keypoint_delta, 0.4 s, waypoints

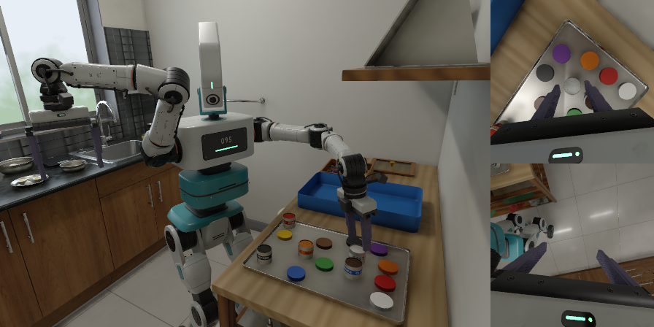R -487 255 757, 0 100 0, -79 0 -61, 128. L 342 533 786, 18 98 4, 26 -1 -96, 62. Base. Camera 614, -1 32 95, 100 3 0

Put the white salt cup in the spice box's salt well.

R500500500 L500540500496500517505499484 B500500500
